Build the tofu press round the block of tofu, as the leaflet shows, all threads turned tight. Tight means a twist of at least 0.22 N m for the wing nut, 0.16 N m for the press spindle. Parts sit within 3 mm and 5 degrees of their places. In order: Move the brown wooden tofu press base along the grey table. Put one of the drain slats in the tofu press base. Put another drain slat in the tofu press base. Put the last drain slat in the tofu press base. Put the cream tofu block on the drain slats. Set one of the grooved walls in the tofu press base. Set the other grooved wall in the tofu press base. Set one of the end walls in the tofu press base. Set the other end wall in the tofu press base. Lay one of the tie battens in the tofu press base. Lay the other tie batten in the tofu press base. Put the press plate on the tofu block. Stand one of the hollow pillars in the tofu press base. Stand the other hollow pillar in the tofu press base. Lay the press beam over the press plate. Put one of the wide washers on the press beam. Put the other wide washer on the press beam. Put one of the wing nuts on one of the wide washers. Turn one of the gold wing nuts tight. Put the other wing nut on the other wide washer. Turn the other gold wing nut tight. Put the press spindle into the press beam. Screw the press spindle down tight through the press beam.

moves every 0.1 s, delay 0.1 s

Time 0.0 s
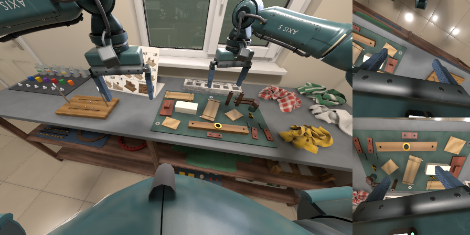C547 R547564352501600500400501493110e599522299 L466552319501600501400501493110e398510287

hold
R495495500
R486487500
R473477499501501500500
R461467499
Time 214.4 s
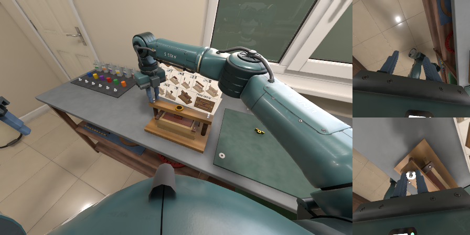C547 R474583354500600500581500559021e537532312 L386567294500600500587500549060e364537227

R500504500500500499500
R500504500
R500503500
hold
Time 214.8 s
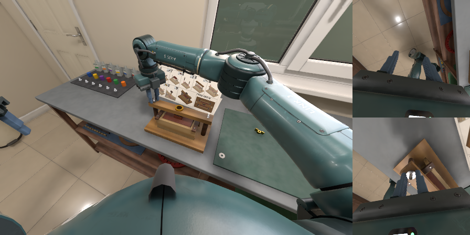C547 R474584354501600501581499559021e536532312 L386567294500600500587500549060e364537227

R501502500
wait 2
R500501500500500500515
hold
R500500500
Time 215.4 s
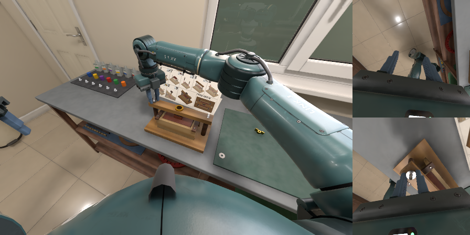C547 R474584354500600501581499559032e537532312 L386567294500600500587500549060e364537227

hold
hold
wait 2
R501490499
R504480498500499500500
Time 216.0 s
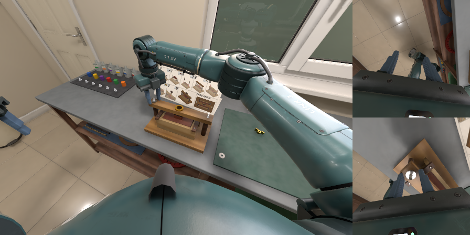C547 R474583353500600501581499559036e537532311 L386567294500600500587500549060e364537227

R511478493500498500500
R519483486500496500500
R532492478500493500500
R542500471500491500500
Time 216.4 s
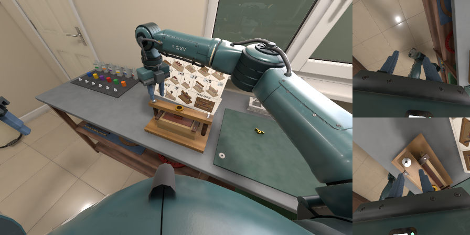C547 R483576347500600501577499564036e550528313 L386567294500600500587500549060e364537227

R548504466500490500500
R551505464499489500500
R552505463499489499500
R553505462499489499500
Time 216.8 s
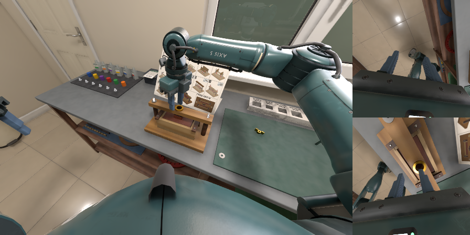C547 R505577332500600502565499576036e577530310 L386567294500600500587500549060e364537227

R552504463499489500500
R550505464499490500500
R545509468499491499500
R538514473499492499500
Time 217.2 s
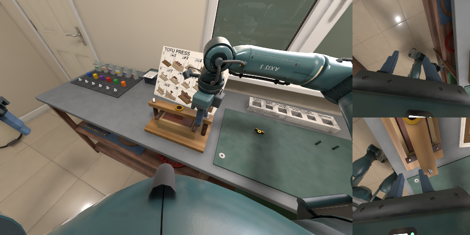C547 R526580316500600501553499585036e600532300 L386567294500600500587500549060e363537227

R533526477499493499500
R530539480499494499500
R527544482499494500500
R524542483500494500500e522515475
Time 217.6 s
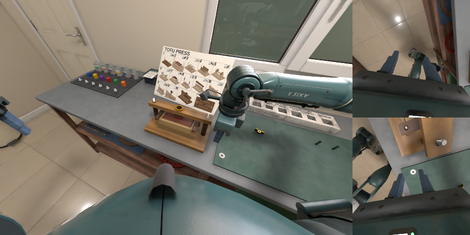C547 R538593308500600500545500589036e610538291 L386567294500600500587500549060e364537227

R518531487500496500500e515508481
R512520492500498500500
R506510496
hold
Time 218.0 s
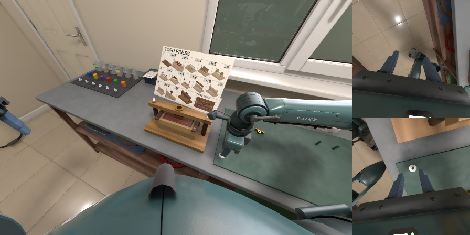C547 R546605302500600501540500592036e618543282 L386567294500600500587500549060e364537227

hold
hold
R502511502
R504522503499500499500
R504525502
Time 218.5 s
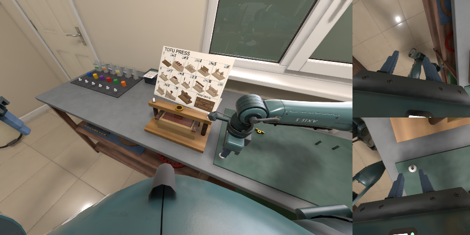C547 R546607303500600500540500591036e618544282 L386567294500600500587500549060e364537227

R501522500
R500514500
hold
hold
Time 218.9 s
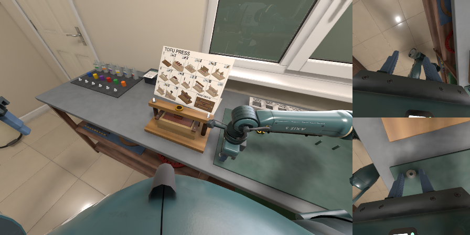C547 R547616303501600500540500592036e618547282 L386567294500600500587500549060e364537227

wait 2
R500501499
R500502499
R500502500
R500502501
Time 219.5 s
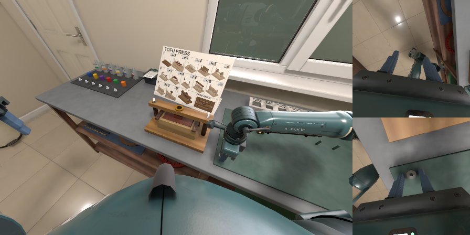C547 R547616303500600500540500592036e618548282 L386567294500600500587500549060e364537227

R500502500
R500503500
hold
R500500500
hold
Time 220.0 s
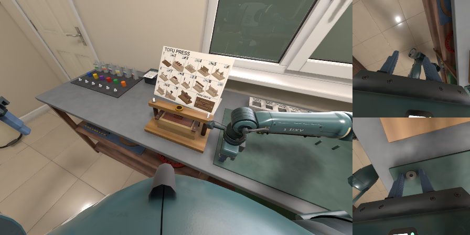C547 R547617303500600499540500592036e618548282 L386567294500600500587500549060e364537227

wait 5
R500500500501500500464
hold
hold
R500500500
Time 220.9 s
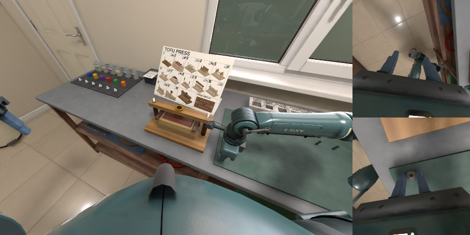C547 R547617303500600501540499592023e618548282 L386567294500600500587500549060e364537227

hold
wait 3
R500490500
R499479501
R497469504500501501500
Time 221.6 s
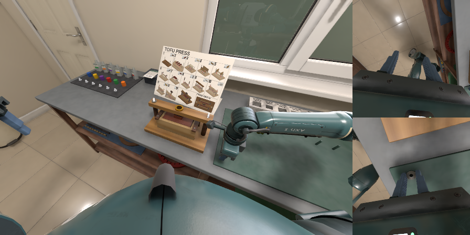C547 R547614303500600501540499592022e618546281 L386567294500600500587500549060e364537227

R494461509499503500500
R489455517499505500500
R484451525500507500500
R482450527500508500500e481478522 Le501500500
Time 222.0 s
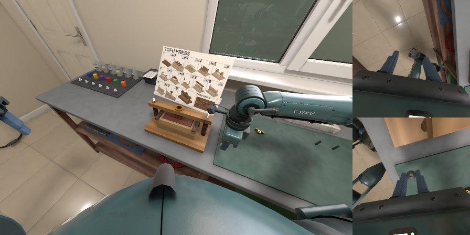C547 R543596309500600500546500589022e614540287 L386567294500600500587500549060e364537227

R482452528500509500500
R481462530500509500500
R481474530500509500500
R485489525501507500500
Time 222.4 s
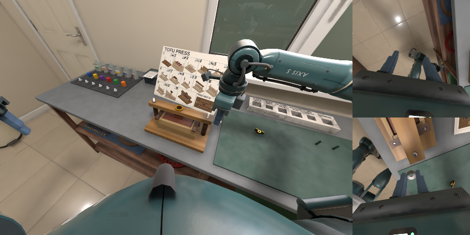C547 R536578320500600500556500583022e606533295 L386567294500600500587500549060e364537227

R489500518501505501500
R495504509
R499502502500501500500
hold
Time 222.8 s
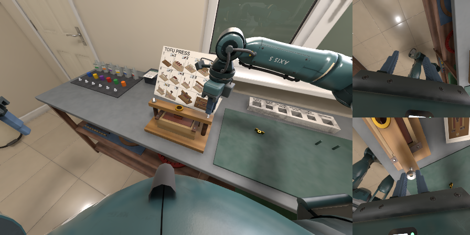C547 R531576328500600500562500578022e600532299 L386567294500600500587500549060e364537227

hold
R500501500
R500503500
R499504500
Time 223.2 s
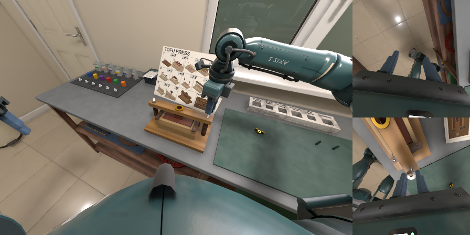C547 R531576328500600500563500578022e600532300 L386567294500600500587500549060e364537227

R499505500
R499505500
R500505500
R500506500
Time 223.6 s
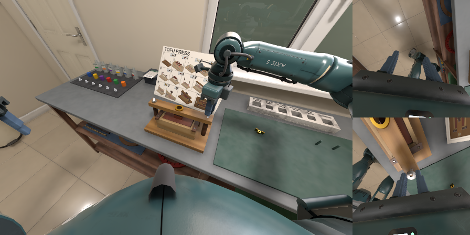C547 R531579328500600500563500578022e600533300 L386567294500600500587500549060e364537227

R500506500
R500505500
R500505500
R500505500
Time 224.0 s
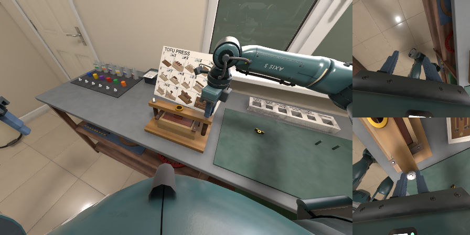C547 R531581328500600500563500578022e600534300 L386567294500600500587500549060e364537227

R500505500
R500506500
R500505500
R500504500
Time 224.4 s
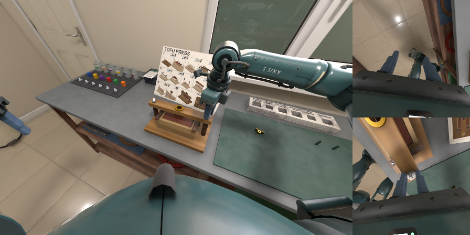C547 R531583328500600500563500578022e600535300 L386567294500600500587500549060e364537227

R500503500
R500503500
hold
hold
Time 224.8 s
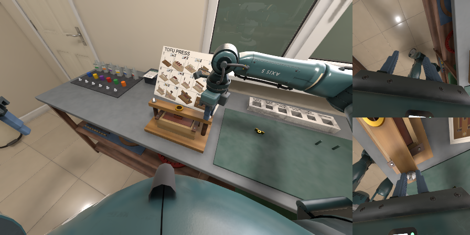C547 R531584329500600500563500578022e600535300 L386567295500600500587500549060e364537227

R500501500499500500514
R500500500
hold
hold
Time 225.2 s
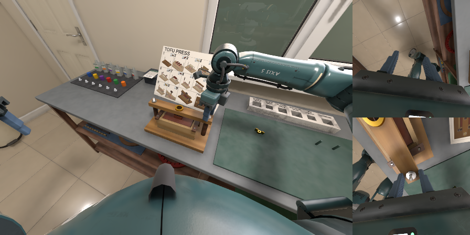C547 R531584328500600500563500578036e600535300 L386567294500600500587500549060e364537227

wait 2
R502489500500499500500
R505479500500497500516
R512479501500492500500
R522487502500487500500
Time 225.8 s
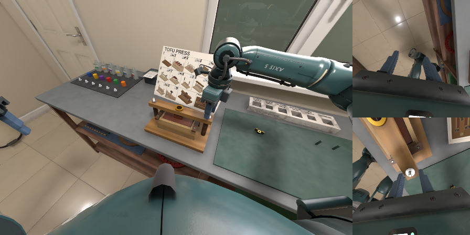C547 R532580328500600500561500579040e601534299 L386567294500600500587500549060e364537227

R535501503501479500500
R546514503501472500500e530505473
R553523504500467500500
R557526505500464500500
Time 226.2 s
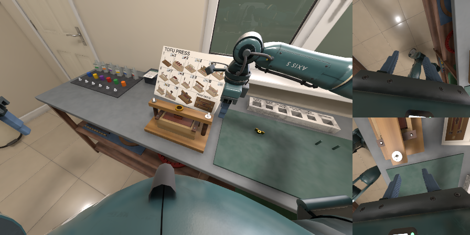C547 R546579330500600500534500594052e611534291 L386567294500600500587500549060e364537227

R559528505500463500500
R559527505500463499500
R558527505501463499500
R557526504501464500500
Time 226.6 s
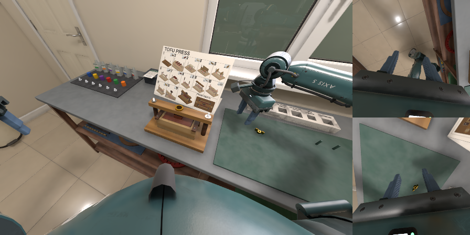C547 R572591332500600500479500598052e622539275 L386566294500600500587500549060e363537227

R553524504500467500500
R544520504500471499500
R532515503501478499500
R521509501501486500500
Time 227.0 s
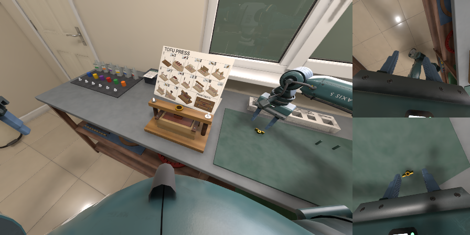C547 R595602333500600500435500576052e627541265 L386566294500600500587500549060e363537227

R510504500
R502501501500498499500
R499500501
hold
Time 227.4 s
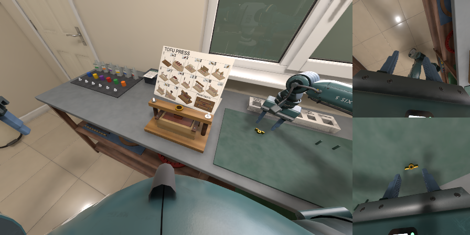C547 R601604334500600500426500567052e628541264 L386566294500600500587500549060e364537227

R500501500
R499507499
R497514498
R497518498
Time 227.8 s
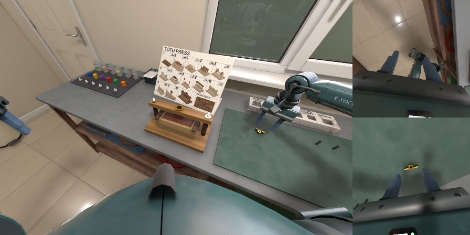C547 R600606334500600500426500567052e628541264 L386566294500600500587500549060e364537227

R498520499
R500518500e499500503
R500514500
R500507500
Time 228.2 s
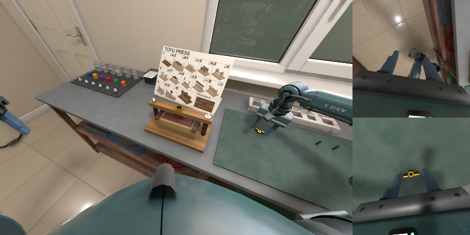C547 R600614333500600500426500567052e628543265 L386566294500600500587500549060e364537227

hold
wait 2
R500500500
R500501501
R500502501
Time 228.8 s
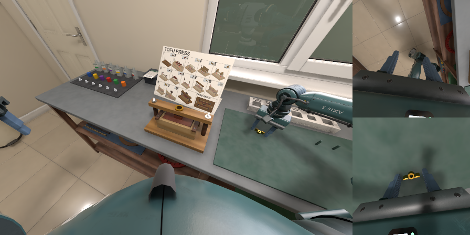C547 R600616333500600500426500567052e627543265 L386567294500600500587500549060e364537227

R500503500
R500503500
R500502500
R500502500
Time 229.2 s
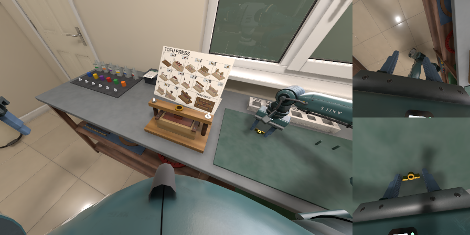C547 R600617333500600500426500567052e627543265 L386567294500600500587500549060e364537227

R500503500
R500503500
R500500500
hold
hold
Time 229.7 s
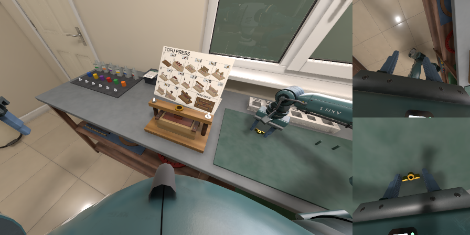C547 R600617333500600500426500567052e627543265 L386567294500600500587500549060e364537227

hold
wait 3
R500500500500500500460
R500500500500501500460
R500500500500501500460
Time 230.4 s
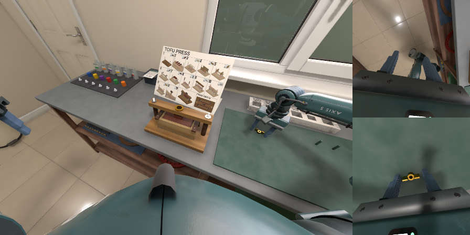C547 R600617333500600500426500567050e627543265 L386567294500600500587500549060e364537227

R500500500500500500460
hold
hold
R499489500
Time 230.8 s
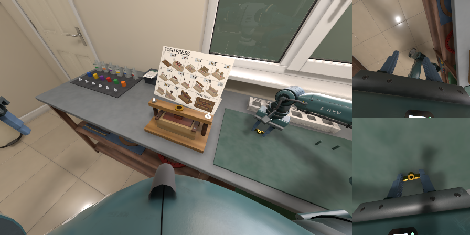C547 R600617333500600500426500567039e627543265 L386567294500600500587500549060e364537227

R496479500
R487477502500499500500
R476478504500498500500
R461479507499497500500
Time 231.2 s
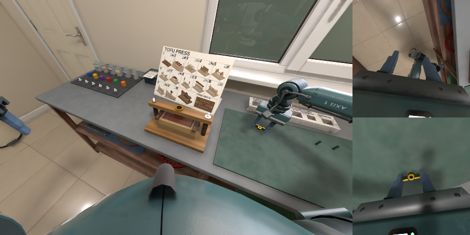C547 R594608334500600500425500566039e627542267 L386567294500600500587500549060e364537227

R449480509499496500500
R444480509500496500500
R442479509500496501500e479494534
R441479509500496501500
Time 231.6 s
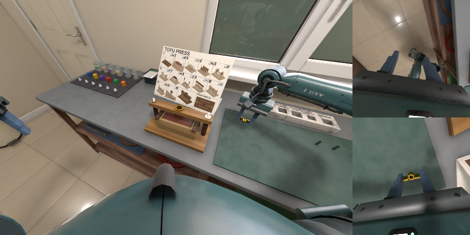C547 R573600338500600500422500562039e622542277 L386567294500600500587500549060e364537227

R441479510500496500500
R442480510500496500500
R443479510500496501500
R442479509500495501500
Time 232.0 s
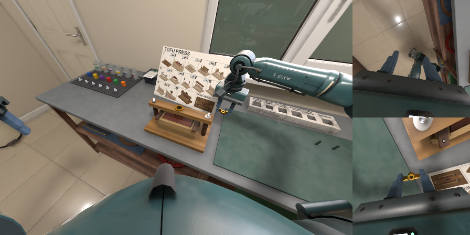C547 R547591342500600500418500557039e609539293 L386566294500600500587500549060e364537227

R442480509500495500500
R442480510500496500500
R441480510500496501500
R441483510500496501500
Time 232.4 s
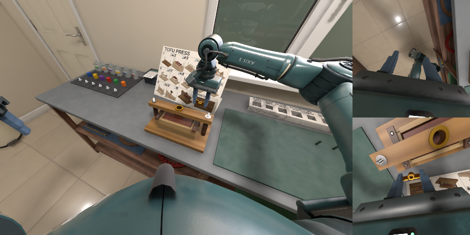C547 R522581346500600499414501552039e589535307 L386567294500600500587500549060e364537227

R440487510500496500500
R440491510501496500500
R439493510501495501500
R443495509500495501500
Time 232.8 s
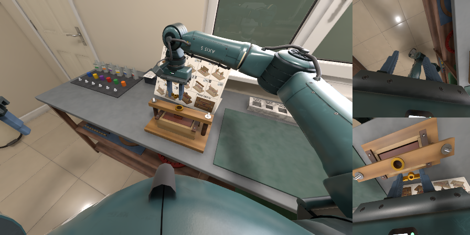C547 R495576351500600499411501546039e563531313 L386567294500600500587500549060e364537227

R450497508500496501500
R464501507
R478505505501499500500
R489505503501499500500
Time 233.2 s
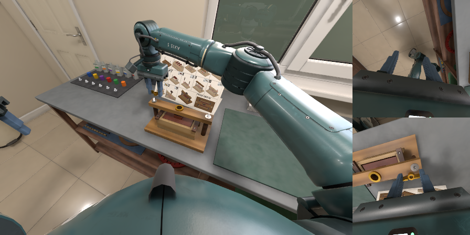C547 R475576354500600499409500542039e536530311 L386567294500600500587500549060e364537227

hold
hold
hold
hold
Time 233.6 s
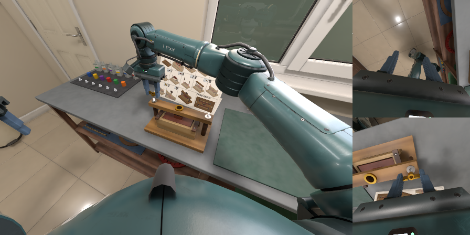C547 R474576354500600499409500541039e535530311 L386567294500600500587500549060e364537227

hold
R500502500
R501504500
R501505500
R500505500
